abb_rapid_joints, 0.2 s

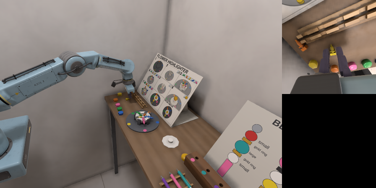R joints -16 70 3 44 -26 74 8, 750 206 34, 8 -2 -100, -15 -99 1, 17. Torso joints 502. Base. Camera 403 -667 596, 38 77 -51, 90 -43 3
MoveAbsJ [-16.2,69.5,3.1,44.0,-26.4,73.5,7.9], vmax, fine, tool0;
g_MoveTo 16.7;
Set_torso [501.7];
Set_base [0.0,0.0,0.0];

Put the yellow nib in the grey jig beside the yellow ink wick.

MoveAbsJ [-16.2,70.3,3.0,43.7,-26.2,73.0,8.6], vmax, fine, tool0;
